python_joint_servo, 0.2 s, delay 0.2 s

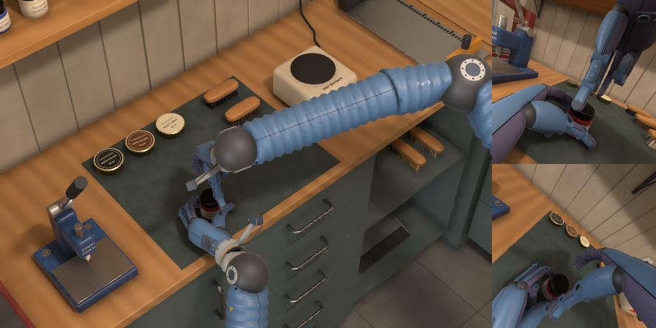R joints 119 8 -99 83 73 -85 89, 816 154 93, -2 0 -100, 97 -24 -2, 100, tips 15 -5 142, 24 109 142, 7 110 142, -9 32 70. L joints 40 26 -22 119 7 -62 100, 826 147 24, 65 -67 -36, -74 -66 -12, 55, tips 16 -6 144, 24 -75 143, 6 -76 143, -9 -36 58. Torso joints 219. Camera -108 805 1449, 52 -41 -75, -64 -77 -2
right.servo_j([2.071, 0.143, -1.737, 1.449, 1.280, -1.480, 1.555])
right.gripper.move(0.100)
right.move_thumb(0.015, -0.005, 0.142)
right.move_index(0.024, 0.109, 0.142)
right.move_middle(0.007, 0.110, 0.142)
right.move_ring(-0.009, 0.032, 0.070)
left.servo_j([0.702, 0.458, -0.390, 2.081, 0.126, -1.088, 1.750])
left.gripper.move(0.055)
left.move_thumb(0.016, -0.006, 0.144)
left.move_index(0.024, -0.075, 0.143)
left.move_middle(0.006, -0.076, 0.143)
left.move_ring(-0.009, -0.036, 0.058)
torso.move(0.219)

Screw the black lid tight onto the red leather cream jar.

right.servo_j([2.001, 0.261, -1.688, 1.548, 1.284, -1.187, 1.076])
right.gripper.move(0.108)
right.move_thumb(0.015, -0.013, 0.141)
right.move_index(0.024, 0.111, 0.142)
left.servo_j([0.698, 0.458, -0.389, 2.079, 0.127, -1.085, 1.752])
left.gripper.move(0.040)
left.move_thumb(0.016, -0.021, 0.146)
left.move_index(0.023, -0.062, 0.140)
left.move_middle(0.006, -0.068, 0.141)
torso.move(0.220)
